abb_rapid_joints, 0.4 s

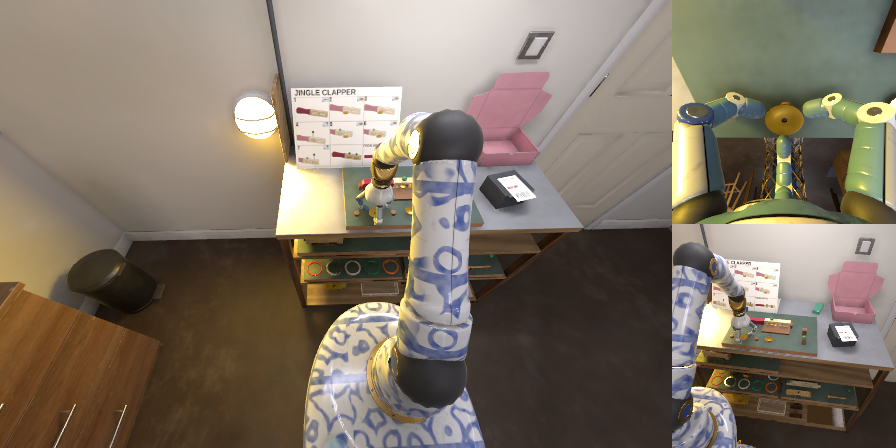R joints 6 41 6 97 -5 43 123, 553 -14 35, 0 0 -100, -51 -86 0, 46, tips 0 -31 133, 27 15 133, -27 15 132. Torso joints 529. Base. Camera 13 147 724, 59 -3 -81, -5 -100 0
MoveAbsJ [6.0,40.9,5.8,96.6,-5.3,42.9,123.3], vmax, fine, tool0;
g_MoveTo 45.8;
Set_thumb [0.0,-30.9,132.6];
Set_index [27.0,15.1,132.6];
Set_middle [-26.8,15.4,132.3];
Set_torso [529.1];
Set_base [0.0,0.0,0.0];

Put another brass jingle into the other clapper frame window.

g_MoveTo 34.9;
Set_thumb [0.0,-24.8,132.6];
Set_index [22.0,13.1,132.6];
Set_middle [-22.8,13.4,132.3];
Set_base [-0.1,0.0,0.0];
